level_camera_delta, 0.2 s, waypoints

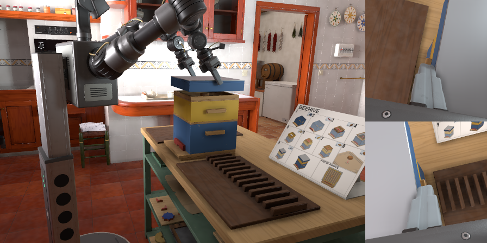R 168 99 1205, 52 84 17, 33 -1 -95, 0. L 68 99 1484, 51 84 20, 35 1 -94, 0. Base. Camera 470, 0 23 97, 100 -1 0

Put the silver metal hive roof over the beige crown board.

R495514505501499500500 L499515493499501499500 B500500500
